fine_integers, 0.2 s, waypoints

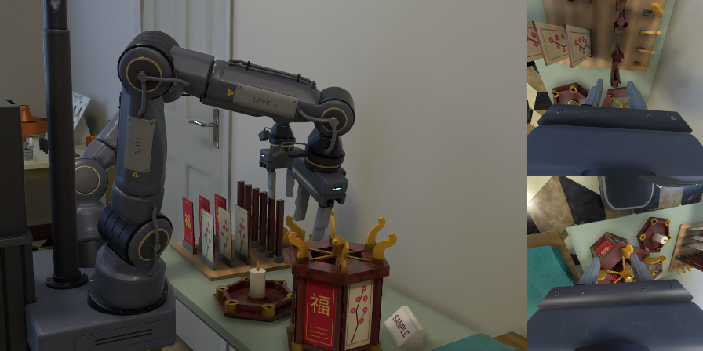R 321 -407 292, 1 29 -96, 1 96 29, 56. L 560 102 205, 0 0 -100, 100 -1 0, 42. Base. Camera -312 -1381 642, 47 85 -22, 88 -48 2
32145,-40743,29189,173,30998,4650,5615,56013,10234,20530,-22298,-22130,41,4250,0,0,0

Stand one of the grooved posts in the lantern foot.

32136,-40785,29222,177,31000,4650,5615,55928,10236,17757,-22253,-22210,34,4250,-6,-9,-3
